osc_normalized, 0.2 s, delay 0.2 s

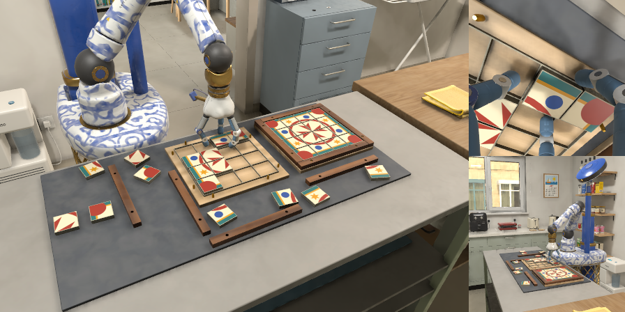R 342 272 38, 1 -1 -100, 1 100 -1, 69, tips 0 -42 146, 38 22 147, -37 21 147. Base. Camera 1181 -119 680, -70 37 -61, 46 89 1

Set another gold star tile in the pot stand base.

[-0.024, -0.178, 0.065, 0.001, -0.002, 0.028, 0.03, 0.000, 0.000, 0.000, 0.000, 0.000, 0.000, 0.000, 0.000, 0.000, 0.000, 0.000, 0.000]
